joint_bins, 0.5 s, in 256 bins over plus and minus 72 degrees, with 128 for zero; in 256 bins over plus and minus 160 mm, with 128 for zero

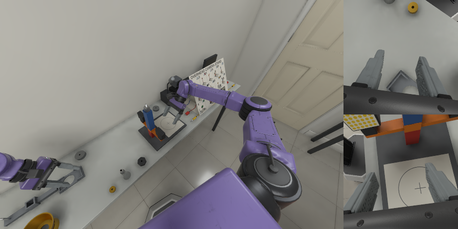R joints 77 59 94 84 96 93 -115, 517 -239 115, -17 61 -78, 96 27 0, 78. L joints 141 64 22 110 -25 -73 78, 427 275 134, -14 -45 -88, -67 70 -26, 53. Torso joints 736. Base. Camera 119 -37 659, 58 -31 -75, -48 -88 0

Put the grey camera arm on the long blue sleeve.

128 128 128 128 128 128 128 211 125 134 121 111 143 123 133 145 128 128 128 128
